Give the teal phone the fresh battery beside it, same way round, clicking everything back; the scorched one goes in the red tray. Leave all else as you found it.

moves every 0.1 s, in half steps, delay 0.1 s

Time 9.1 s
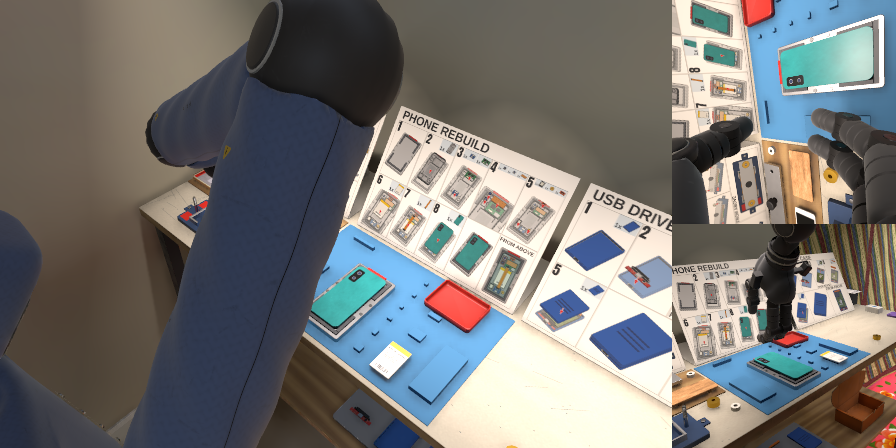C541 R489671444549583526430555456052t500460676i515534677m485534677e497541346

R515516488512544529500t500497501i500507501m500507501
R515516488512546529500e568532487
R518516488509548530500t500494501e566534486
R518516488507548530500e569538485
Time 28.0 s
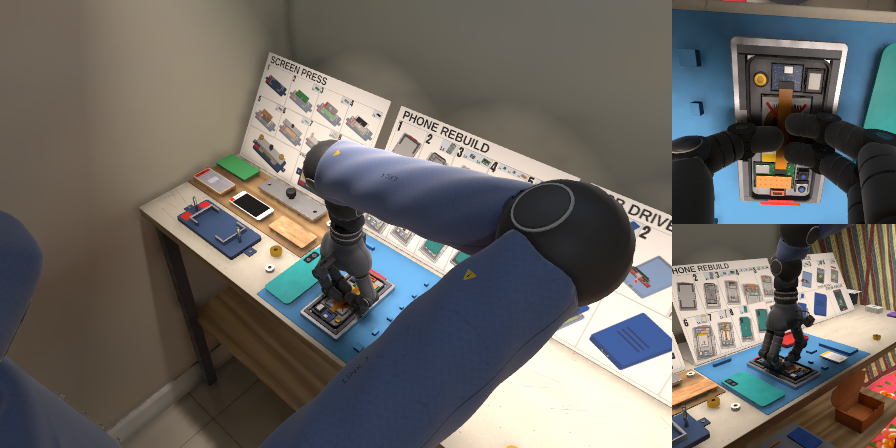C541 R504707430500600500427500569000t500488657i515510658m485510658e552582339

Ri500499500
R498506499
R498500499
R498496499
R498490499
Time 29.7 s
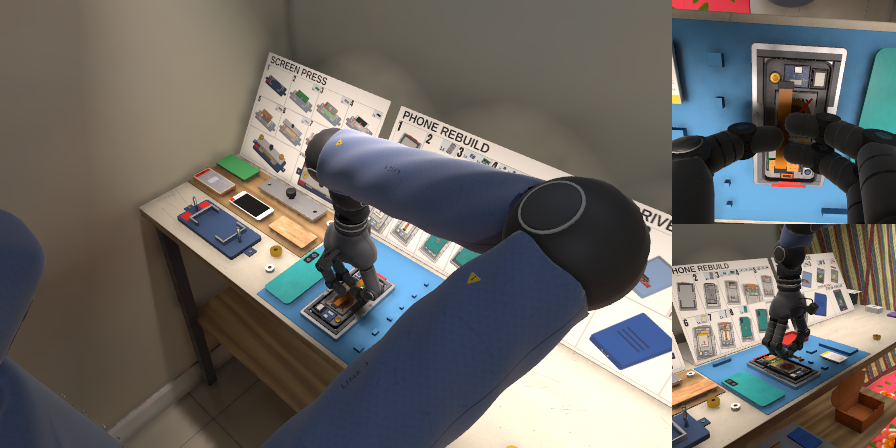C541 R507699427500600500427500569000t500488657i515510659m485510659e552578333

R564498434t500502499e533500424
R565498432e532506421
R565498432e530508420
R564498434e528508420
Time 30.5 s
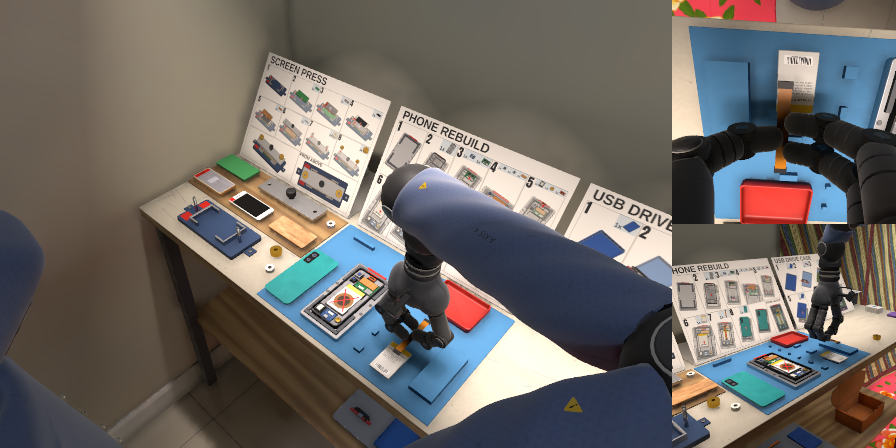C541 R536698398499600501427499568000t500488658i515510659m485510659e564579297

R540520457
R520532477
R507532493
R498526499
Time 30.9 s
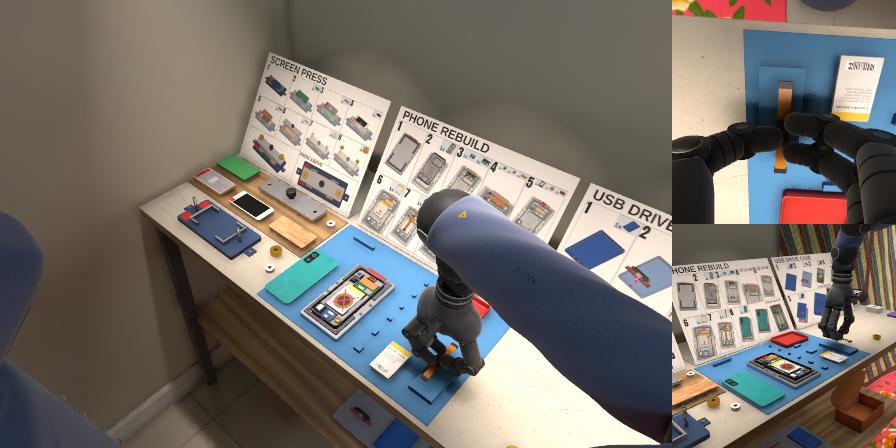C541 R546703388499600500427499568000t500488658i515510659m485510659e568584287

R496518500
R497512501
R498508499501500498500
R497506501
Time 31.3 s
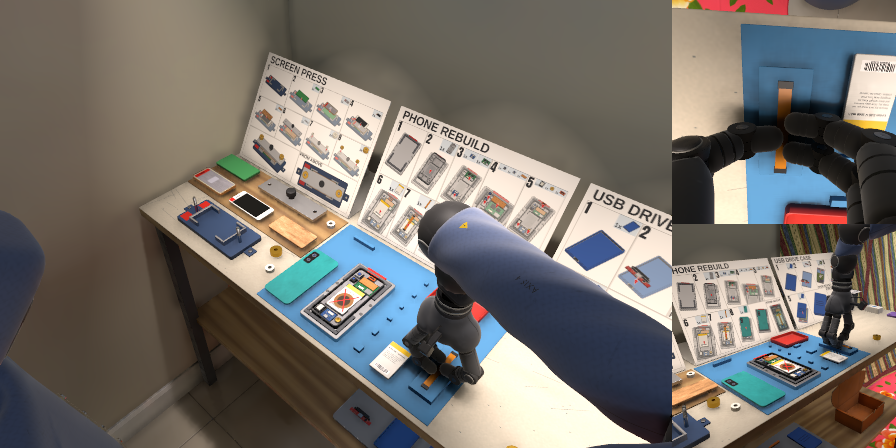C541 R546708388500600500427500569000t500488658i515510659m485510659e570587288

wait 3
Rt500499500i500501500m500501500
Rt500495501i500506501m500506501
Rt500492501i500510501m500509501
Rt500491502i500511502m500510502
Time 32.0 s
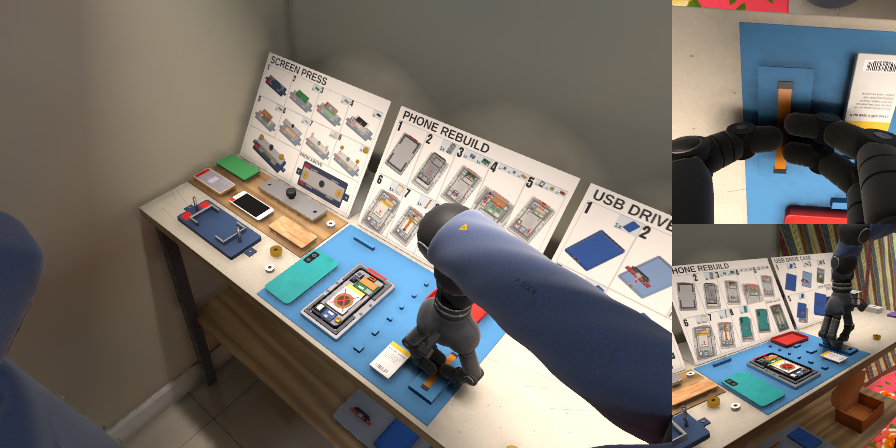C541 R546708388500600500427500568001t500487657i515510658m485510659e570587288

R498500499
Ri500505501m500505501
Rt500497501i500504501m500504501
Rm500504501
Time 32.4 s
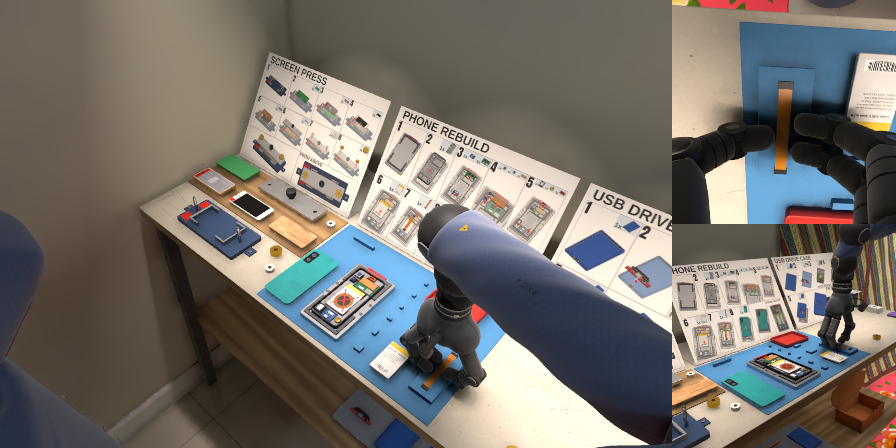C541 R546708388500600500427500568018t500479658i515520659m485519660e570587288

hold
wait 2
R497492501t500492502i500509501m500509501
R497482501t500490502i500510501m500510501e495490497
R497466501t500494500i500506500m500506500e490482493
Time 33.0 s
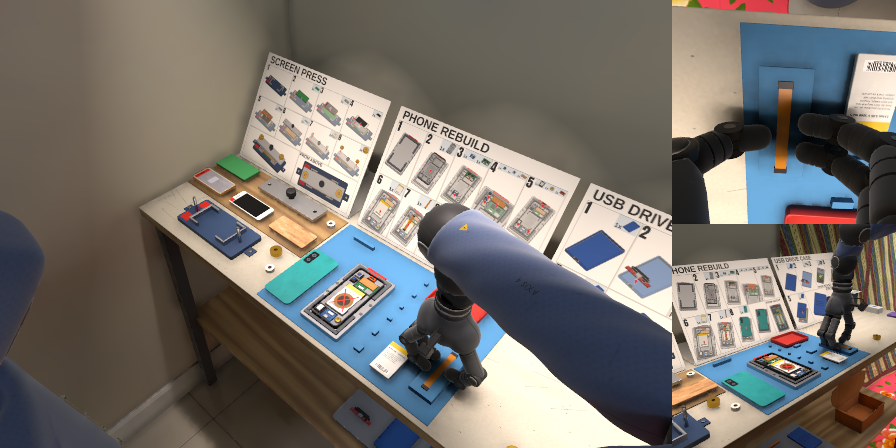C541 R546707388500600500427500568031t500472660i515526660m485526661e569586287

R494450501t500500499i500500499m500500499e489480491
R489438510i500497500m500497500e484474495
R478434519e481470511
R457454541t500501500e481474540
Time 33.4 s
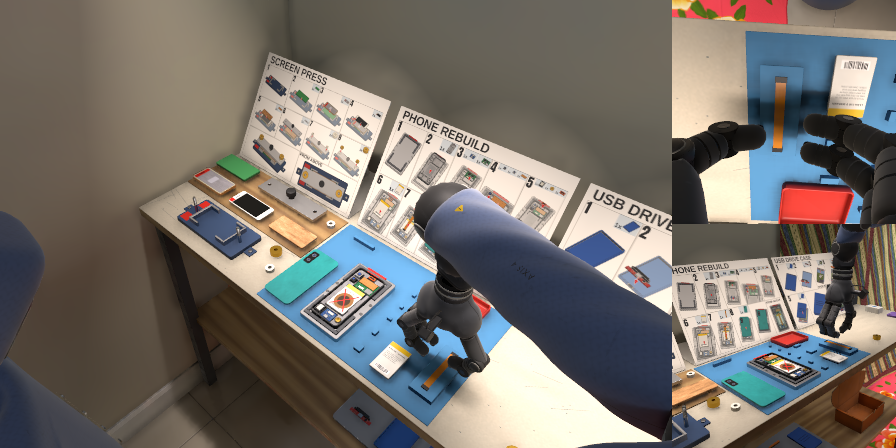C541 R545697389500600501427500568032t500472659i515527660m485527660e567581286

R438478560m500499500e483484567
R431494567e483492582
R431498567e481494581
R431498567e480496580
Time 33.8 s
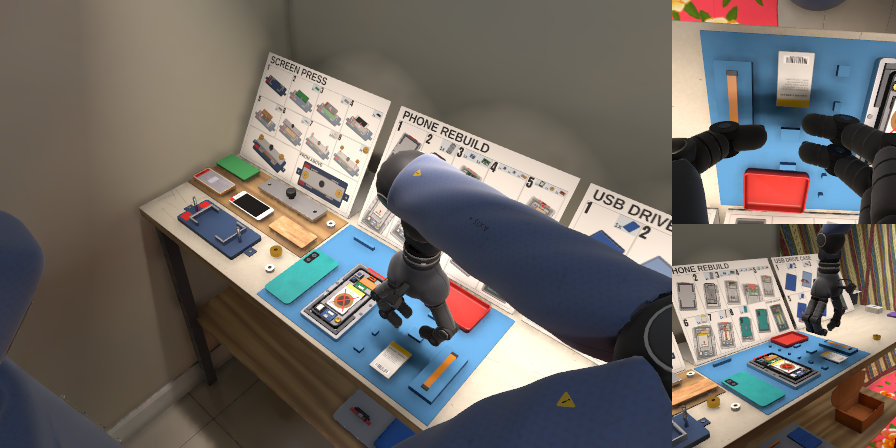C541 R532692402501600500427500569030t500473659i515526660m485526660e562576299

R431498567e478500579
R431498567e476502577
R431498567e475502576
R431498567e472502577
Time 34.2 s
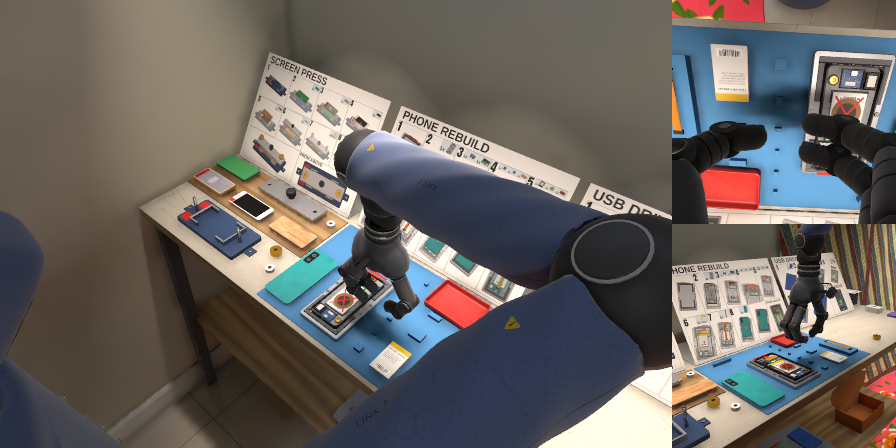C541 R517692417501600500427501569030t500473659i515525660m485526660e556574318

R433500564e472506573
R447506549e478510557
R465510532502502501500e487512539
R481506514
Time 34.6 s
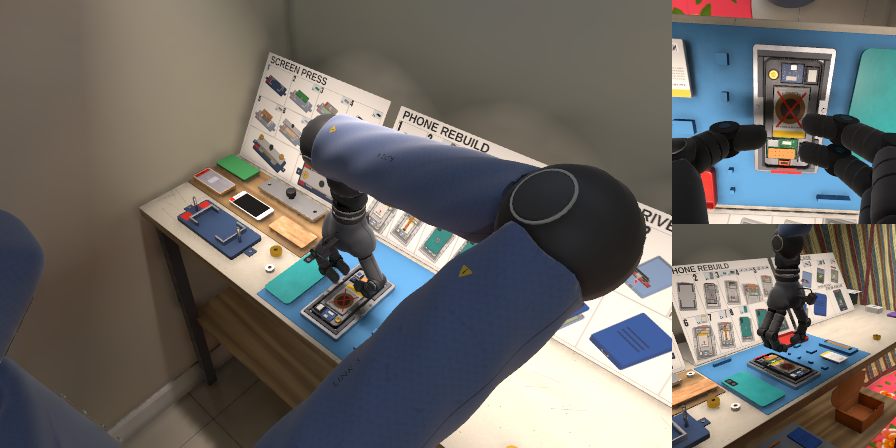C541 R505694430501600500427501569030t500473659i515525660m485526660e549574334

hold
R497498501
hold
hold
hold
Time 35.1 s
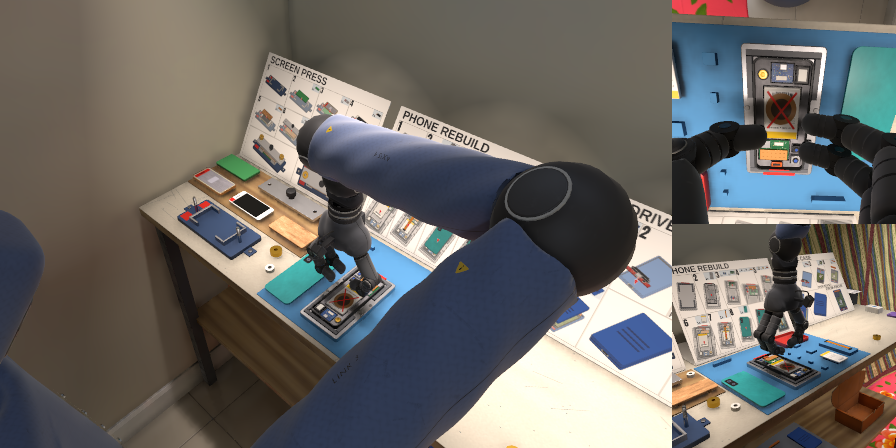C541 R504694431500600500428500569030t500473659i515525660m485526660e548575336

Rt500498502i500503502m500503502
Rt500486512i500516512m500516512
Rt500462520i500540519m500540519
Rt500449517i500550516m500550516
Rt500451506i500544507m500544507
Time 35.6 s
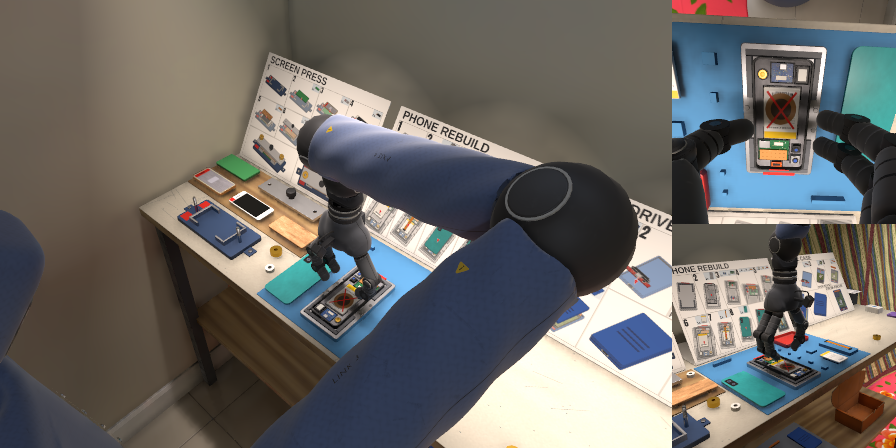C541 R504694431500600501428500569080t500449676i515552677m485552677e548575336

Ri500524500m500524500
Rt500486497i500514498m500514498
Ri500507498m500507498
hold
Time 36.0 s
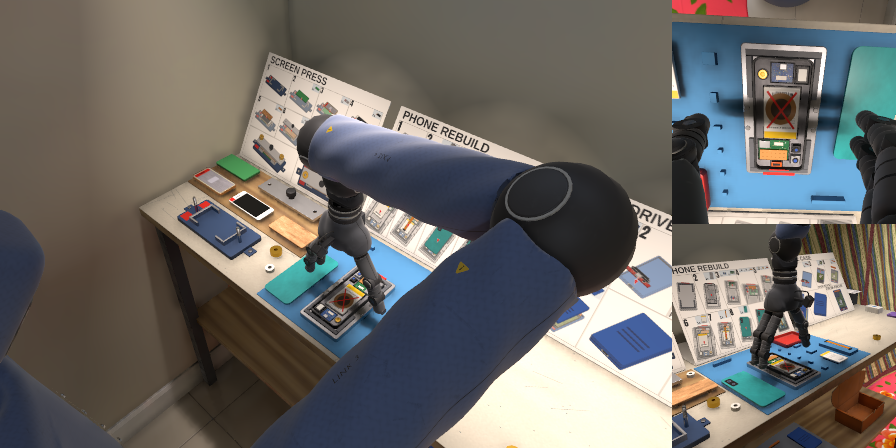C541 R504694431500600501428500569152t500409677i515587679m485587679e548575336

Rt500502498i500496500m500496500
Rt500513504i500476506m500477506
Rt500533510i500474507m500474507
Rt500533508i500474505m500474505
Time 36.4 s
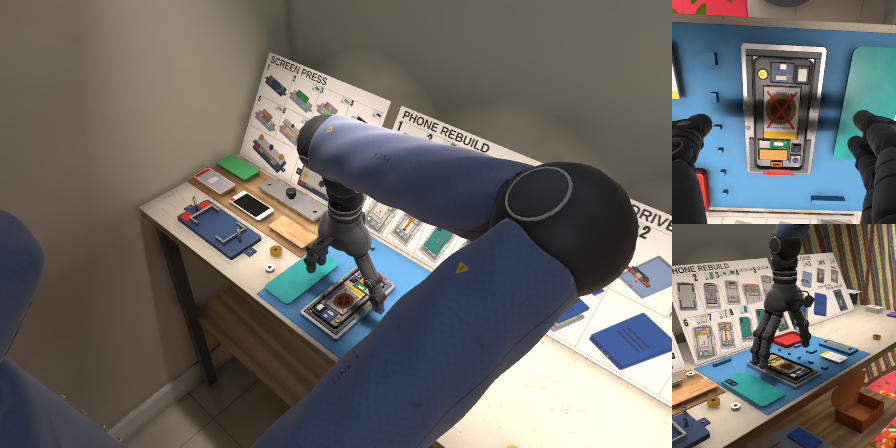C541 R504694431500600501428500569129t500421681i515572683m485573683e548575336

Rt500530506i500473503m500473503
Rt500517501i500473501m500473501
Rt500514500i500474499m500474499
Rt500510499i500481498m500481498
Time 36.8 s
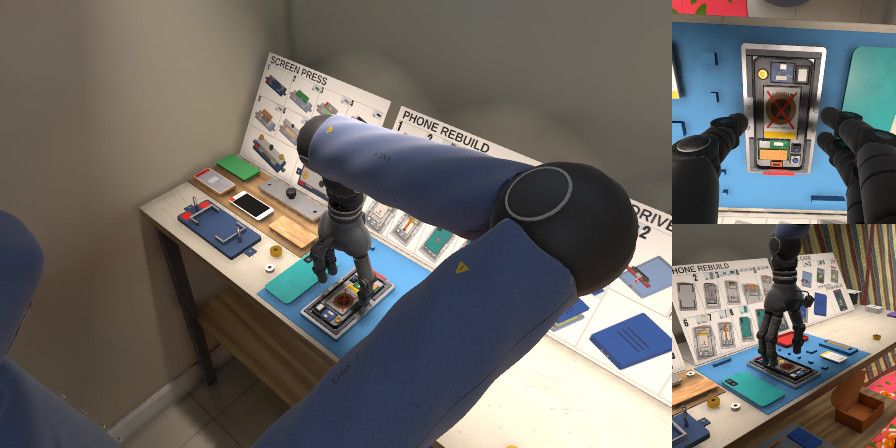C541 R504694431500600501428500569067t500452686i515541686m485541686e548575336

Rt500512497i500487497m500487497
Rt500512496i500491496m500490496
Rt500512495i500492496m500492496
Rt500513494i500493496m500493496
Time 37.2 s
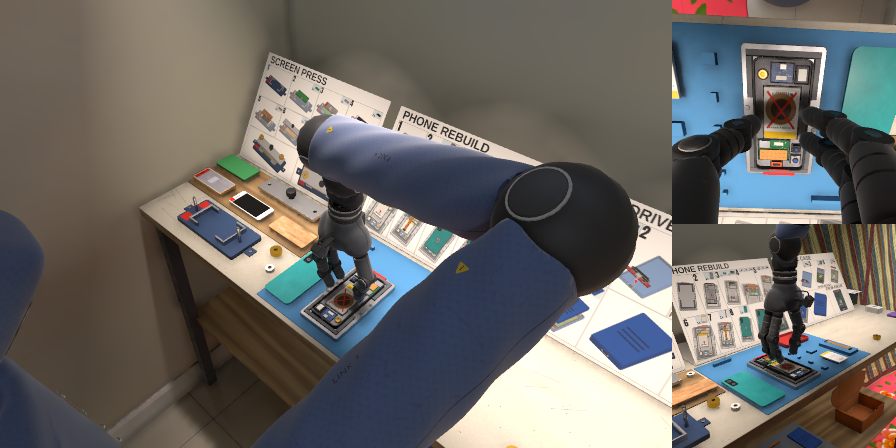C541 R504694431500600500428500569039t500465683i515527682m485527682e548575336

Rt500511495i500495497m500495497
R498506499t500504496i500501498m500501498
R498518499500498500500
R498526499t500498499
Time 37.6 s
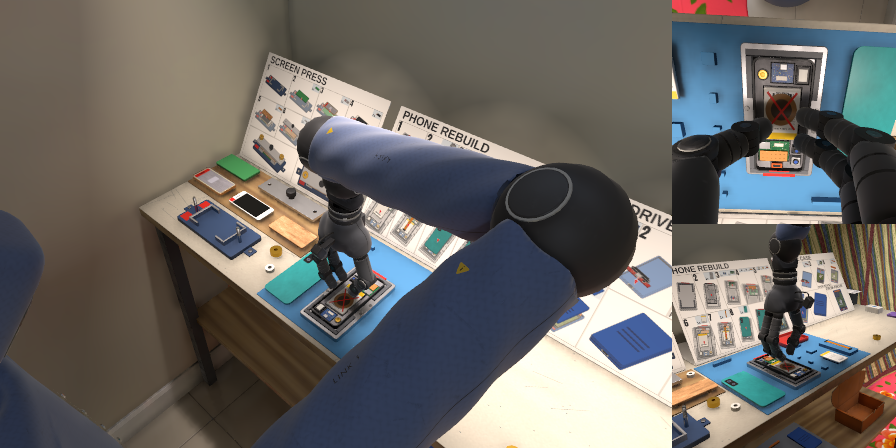C541 R504696431500600500428500569024t500476677i515522678m485522678e548575336

R498524499
R497516498
R496510500
R497508501
